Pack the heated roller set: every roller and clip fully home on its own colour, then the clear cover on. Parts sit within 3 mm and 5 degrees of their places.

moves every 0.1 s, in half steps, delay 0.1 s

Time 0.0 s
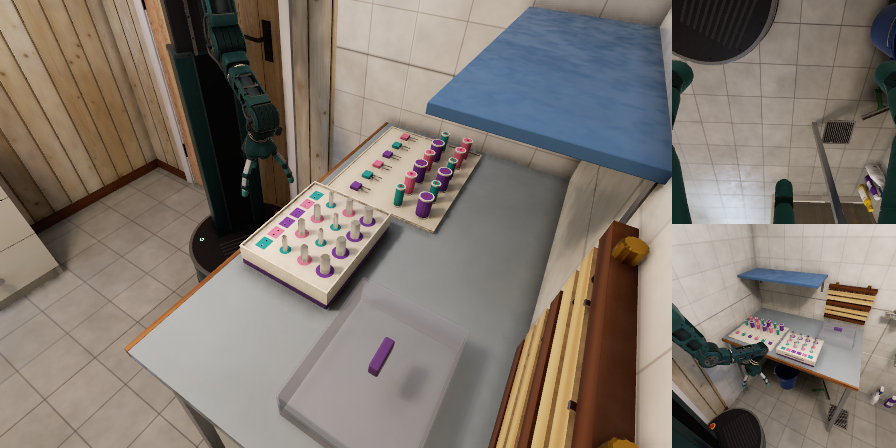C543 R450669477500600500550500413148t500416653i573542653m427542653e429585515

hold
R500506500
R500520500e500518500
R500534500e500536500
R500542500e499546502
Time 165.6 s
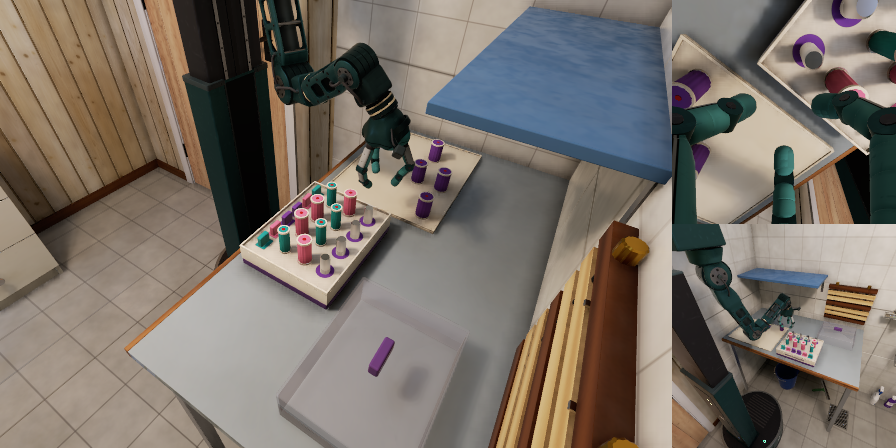C543 R535623419501600500406501535052t500466652i529517652m470517652e481592472

R616524528500494500500
R599530526500494500500
R580538521
R553544512
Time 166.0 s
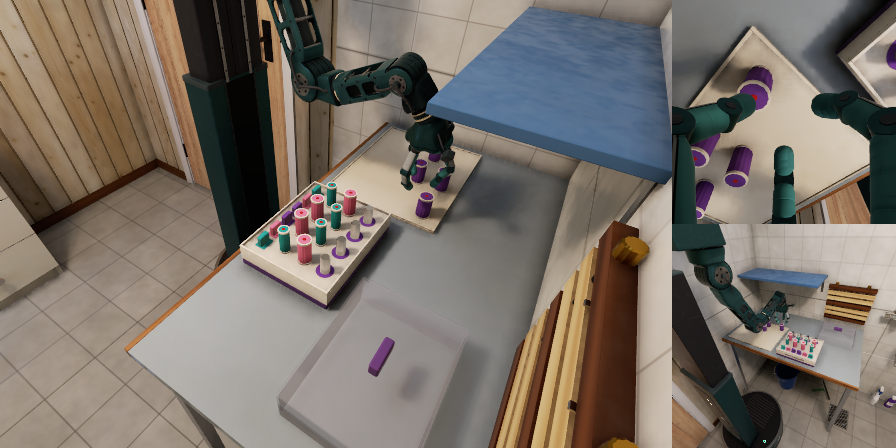C543 R555628424500600500405499531052t500465652i529517652m470517652e490589471

R531542508498498499500
R514534503
R504522501
R498510499501500498500
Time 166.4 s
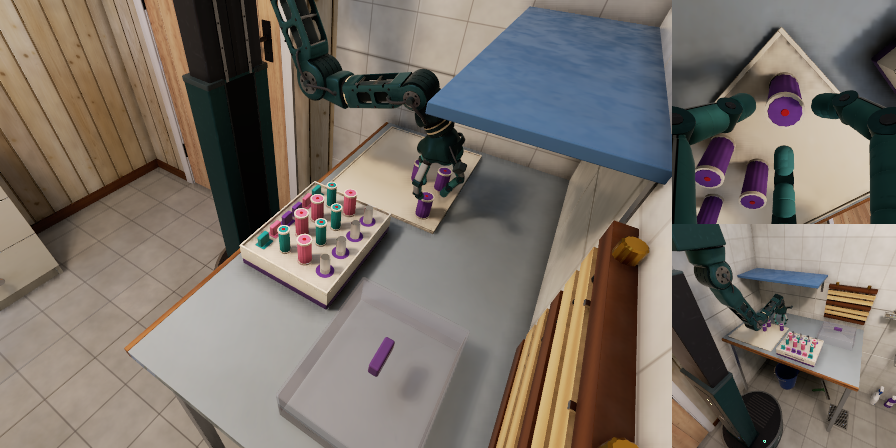C543 R561636426499600500405500530052t500465652i529517652m470517652e493588471

hold
hold
R500500500
R500504500t500502500i498499500m502499500
R500516500t500508500i493496500m507496500
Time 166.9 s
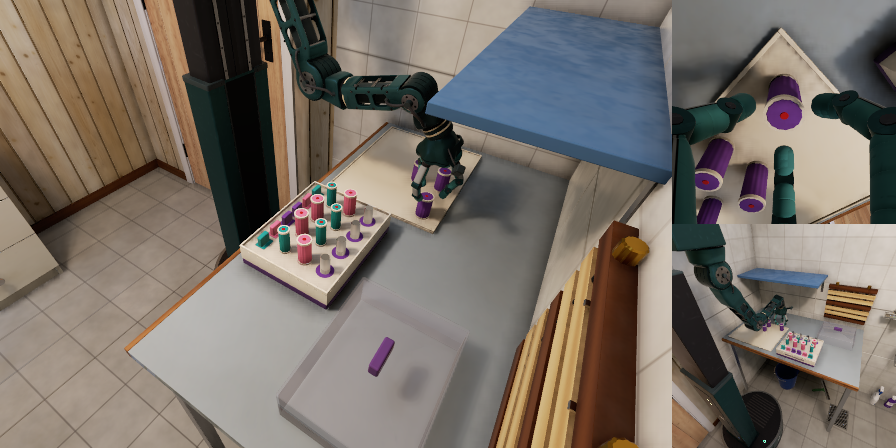C543 R561636425500600500405500530052t500465652i529517652m470517652e493588471

R500526500t500511500i490494500m510494500
R500526500t500503500i499499500m501499500
R500518500t500507498i491495497m509495497
R500508500t500516494i480488490m520488490
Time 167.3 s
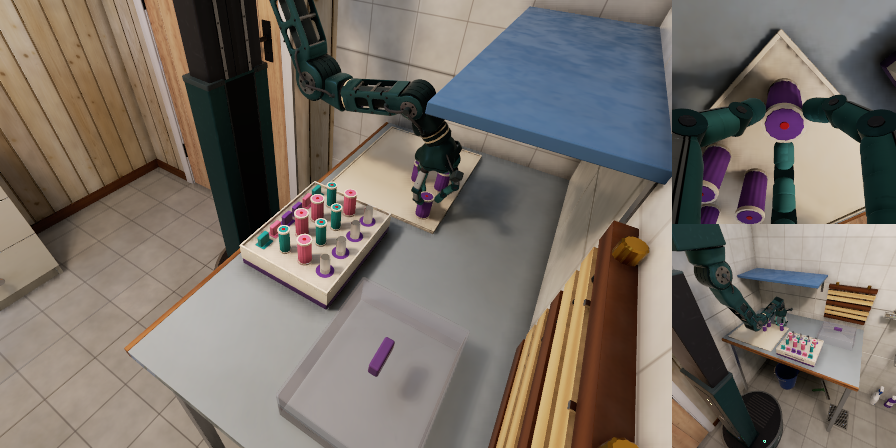C543 R561641425500600500405500530036t500474652i522513652m477513652e493588471

R500502500t500524489i470483482m530483482
Rt500523488i471483481m529483481
R500500500i472484482m528484482
Rt500521489i474485483m527484483
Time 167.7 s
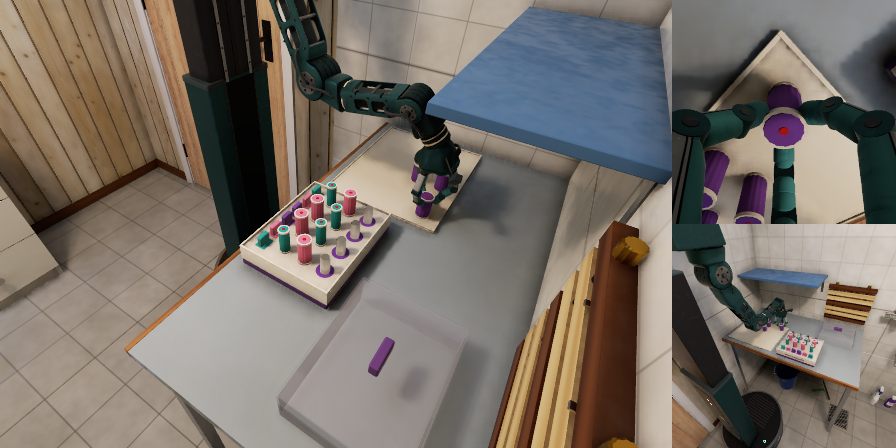C543 R561642425500600500405500530029t500478651i519511651m480511651e493589472

R500498500t500520490i474485484m527485484
R500486500
R497472497
R486456486500502500500
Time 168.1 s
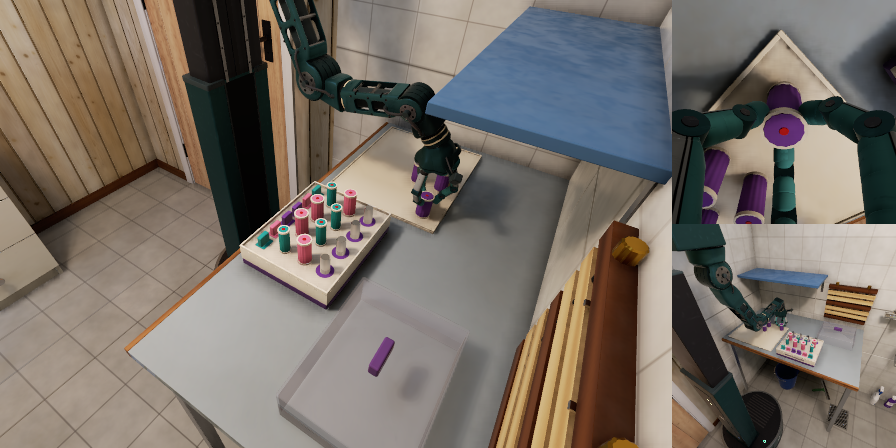C543 R561641425500600500405500530029t500478651i519511651m480511651e493589472

R470444473500504500500
R446442451500506500500
R426450432500508500500
R412458416500510500500
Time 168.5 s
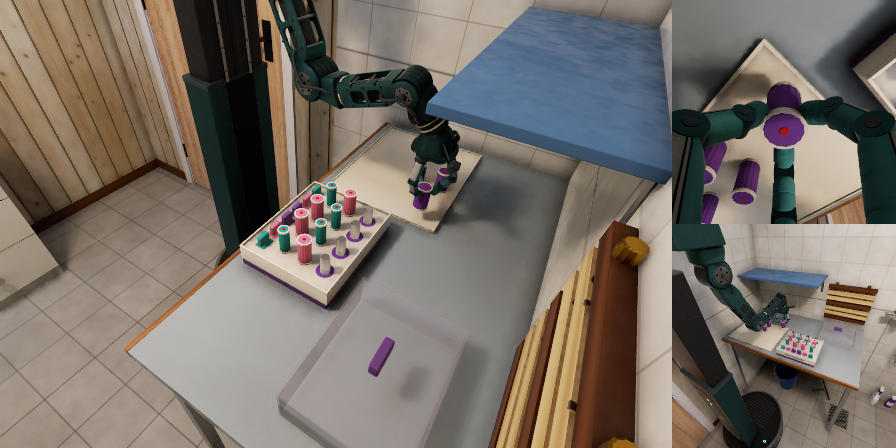C543 R553629418500600500406501533029t500478651i519511651m480511651e489588468

R406462412502512501500
R403464408501514503500
R402468410499514502500
R404468411499514502500
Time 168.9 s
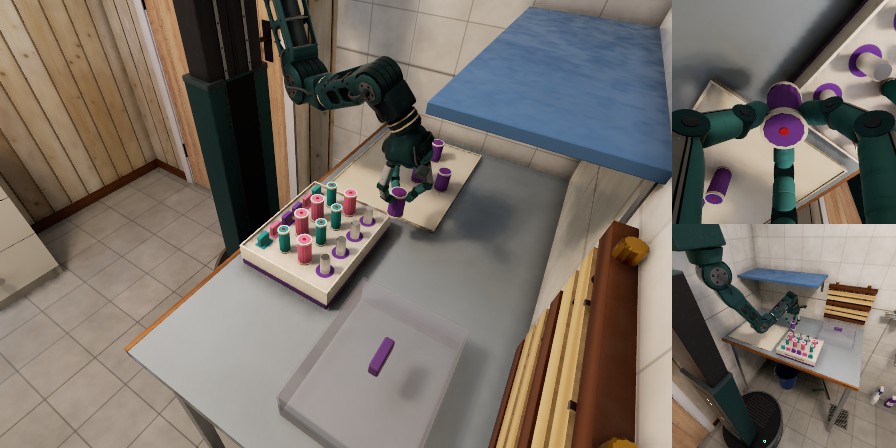C543 R533621399500600500409500542029t500478651i519511651m480511651e484586458

R403466413500514500500
R408468412500512500500
R412472418499510502500
R423484429499508502500
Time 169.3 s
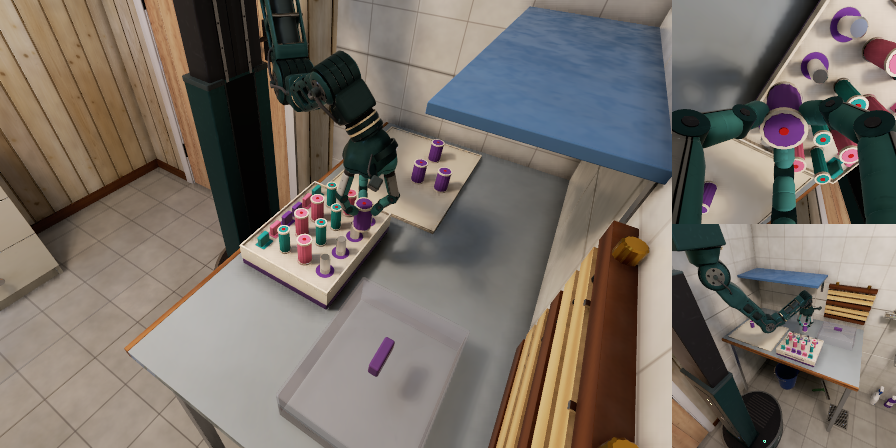C543 R513615381501600500413500550029t500478651i519511651m480511651e478581446

R435498440499506502500
R455516457500504500500i475486485m526485485
R470528473
R485530488497502501500m526485484
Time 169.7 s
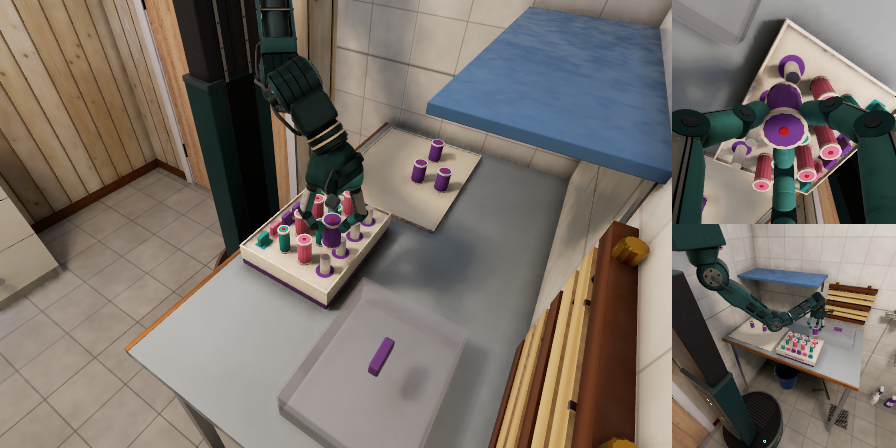C543 R500616370500600501415500553029t500478651i519511651m480511651e473577441

R497522497
R502512501
hold
hold
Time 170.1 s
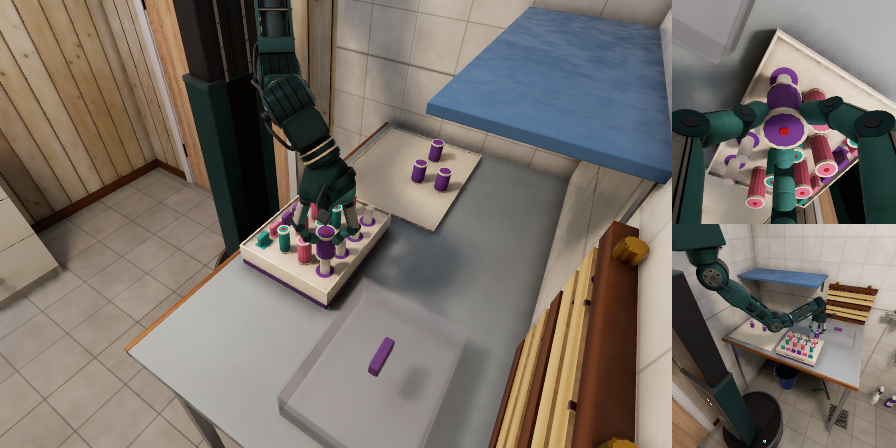C543 R499619369500600500416500554029t500478651i519511651m480511651e473578441

hold
R500504500498500499500
R502510501
R501516503498500499500
R499522502
